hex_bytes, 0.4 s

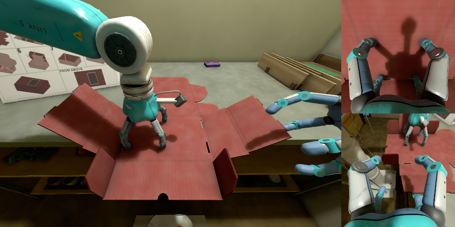R 204 164 114, -85 53 0, 37 60 71, 93, tips 0 -53 123, 53 0 123, 0 53 123, -53 0 123. L -65 256 202, 0 100 0, 71 0 -71, 112, tips 0 63 123, 64 0 123, 0 -63 122, -63 0 123. Base. Head 0 43. Camera 270, 0 68 73, 100 0 0

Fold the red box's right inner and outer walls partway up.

B915BA9C889A89E80B4518008008008008008008008008008008008008008008008008008001C78008008007F38007FF80080080F800800800800800800800800
